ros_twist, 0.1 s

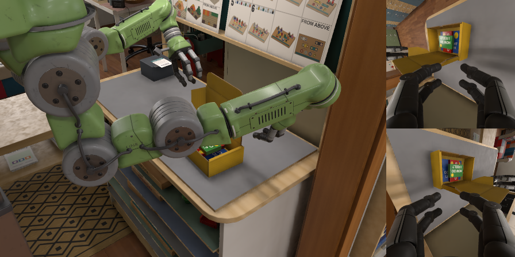R 543 -259 193, 12 66 -74, 10 74 67, 35, tips 18 -26 146, 18 26 146, -18 26 146, -18 -26 147. L 599 73 194, -9 -66 -74, 14 73 -67, 36, tips 19 26 146, 18 -26 146, -18 -26 147, -18 26 146. Base. Camera -107 -735 718, 54 62 -56, 74 -67 -2

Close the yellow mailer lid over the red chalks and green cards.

right_twist: {linear: {x: 0.014, y: -0.014, z: -0.079}, angular: {x: 0.23, y: -0.11, z: 0.00}}
right_gripper: {position: 0.056}
right_thumb: {thumb_x: 0.000, thumb_y: -0.060, thumb_z: 0.000}
right_index: {index_x: 0.000, index_y: 0.050, index_z: 0.000}
right_middle: {middle_x: 0.000, middle_y: 0.050, middle_z: 0.000}
right_ring: {ring_x: 0.000, ring_y: -0.060, ring_z: 0.000}
left_twist: {linear: {x: 0.012, y: 0.004, z: -0.079}, angular: {x: -0.16, y: 0.08, z: 0.00}}
left_gripper: {position: 0.055}
left_thumb: {thumb_x: 0.000, thumb_y: 0.050, thumb_z: 0.000}
left_index: {index_x: 0.000, index_y: -0.060, index_z: 0.000}
left_middle: {middle_x: 0.000, middle_y: -0.050, middle_z: 0.000}
left_ring: {ring_x: 0.000, ring_y: 0.050, ring_z: 0.000}
cmd_vel: {linear: {x: 0.000, y: 0.000}, angular: {z: 0.00}}
